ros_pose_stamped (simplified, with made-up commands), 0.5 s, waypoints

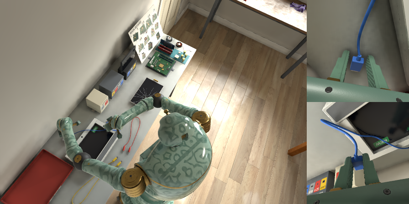R 460 76 129, 42 0 -91, 1 100 0, 19. L 597 318 13, 3 9 -100, -96 29 0, 33. Base. Camera -41 432 1525, 28 -43 -86, -67 -73 15
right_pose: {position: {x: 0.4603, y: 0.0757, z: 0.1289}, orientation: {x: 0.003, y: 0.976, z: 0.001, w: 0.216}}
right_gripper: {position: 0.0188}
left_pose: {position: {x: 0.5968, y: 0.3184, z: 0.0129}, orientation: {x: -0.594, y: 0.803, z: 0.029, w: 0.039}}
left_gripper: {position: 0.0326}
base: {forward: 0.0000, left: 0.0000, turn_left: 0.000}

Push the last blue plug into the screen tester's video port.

right_pose: {position: {x: 0.4619, y: 0.0697, z: 0.1375}, orientation: {x: 0.003, y: 0.977, z: 0.001, w: 0.215}}
right_gripper: {position: 0.0000}
left_pose: {position: {x: 0.5962, y: 0.3174, z: 0.0122}, orientation: {x: -0.594, y: 0.803, z: 0.031, w: 0.040}}
left_gripper: {position: 0.0098}
